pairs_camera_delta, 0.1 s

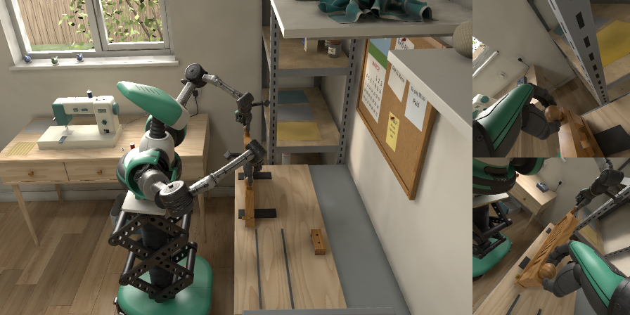R 52 89 1636, 2 86 51, -9 -51 86, 29, tips 14 25 124, 24 69 125, 6 70 125, -10 40 62, -21 40 56. L 54 -144 2022, 3 86 52, 7 51 -85, 27, tips 16 -26 124, 24 -67 125, 6 -68 125, -10 -40 62, -21 -39 56. Base. Camera 1185, -3 -85 -52

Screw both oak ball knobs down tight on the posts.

R: position x=+0 y=-1 z=+0 rotation rx=+0.6 ry=+5.7 rz=+3.1 grip=-15 thumb thumb_x=+2 thumb_y=+12 thumb_z=-3 index index_x=-1 index_y=-7 index_z=-2 middle middle_x=-1 middle_y=-8 middle_z=-2 ring ring_x=+0 ring_y=+0 ring_z=-3 little little_x=+0 little_y=+0 little_z=-2 | L: position x=+0 y=+0 z=-1 rotation rx=+0.2 ry=+5.1 rz=+3.1 grip=-15 thumb thumb_x=+0 thumb_y=-11 thumb_z=-3 index index_x=-1 index_y=+8 index_z=-2 middle middle_x=+0 middle_y=+6 middle_z=-2 ring ring_x=+0 ring_y=+0 ring_z=-3 little little_x=+1 little_y=+0 little_z=-2 | base forward=+0 left=+0 turn_left=+0.0
